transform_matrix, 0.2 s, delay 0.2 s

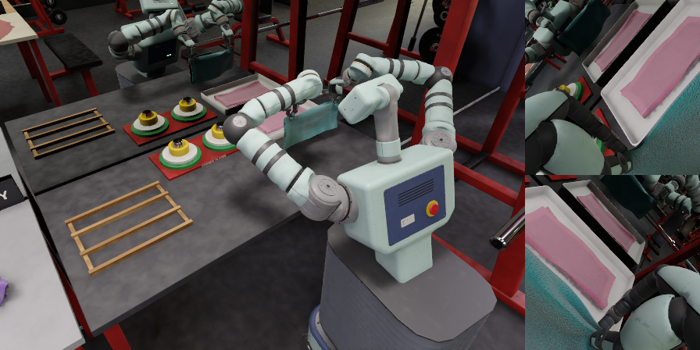R 582 -152 166, 6 2 -100, 99 10 6, 0, tips 13 30 104, 14 45 104, 6 38 53. L 559 68 166, 6 1 -100, -99 -10 -6, 0, tips 12 -32 103, 14 -44 104, 5 -38 53. Base. Camera -420 720 840, 68 -37 -63, -49 -87 -1
right matrix: -0.102 0.993 0.064 0.582 0.995 0.101 0.015 -0.152 0.009 0.065 -0.998 0.166; gripper: 0.000; thumb: 0.013 0.030 0.104; index: 0.014 0.045 0.104; middle: 0.006 0.038 0.053
left matrix: 0.104 -0.993 0.058 0.559 -0.995 -0.103 0.007 0.068 -0.001 -0.059 -0.998 0.166; gripper: 0.000; thumb: 0.012 -0.032 0.103; index: 0.014 -0.044 0.104; middle: 0.005 -0.038 0.053
base: 0.000 0.000 0.000

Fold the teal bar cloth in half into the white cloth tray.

right matrix: -0.143 0.979 0.142 0.653 0.990 0.142 0.024 -0.175 0.003 0.143 -0.990 0.178; thumb: 0.018 0.066 0.082; index: 0.021 0.013 0.081
left matrix: 0.138 -0.980 0.144 0.621 -0.990 -0.136 0.024 0.044 -0.004 -0.146 -0.989 0.178; thumb: 0.018 -0.066 0.082; index: 0.021 -0.014 0.082
